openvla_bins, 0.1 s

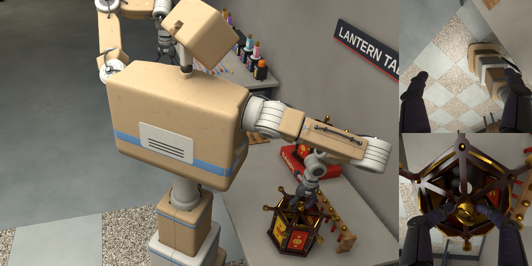R 409 303 1294, -2 79 61, 96 -16 24, 38, tips 0 -28 146, 0 26 146. L -148 -267 1448, -3 79 62, 90 29 -33, 126, tips 0 75 146, 0 -74 147. Base. Camera 1231, 2 -79 -62

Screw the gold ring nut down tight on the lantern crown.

129 128 128 130 117 119 77 128 128 128 128 128 128 128 128 128 128 128 128 255 128 128 128 128 128 128 128 128 128
